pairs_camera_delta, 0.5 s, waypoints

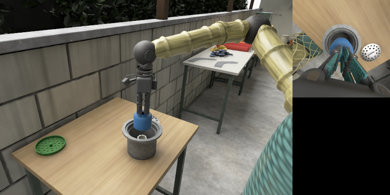R -13 47 814, -4 90 44, 0 -44 90, 8. Camera 622, 4 -90 -44

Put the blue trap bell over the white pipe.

position x=-3 y=+70 z=+36 grip=-7
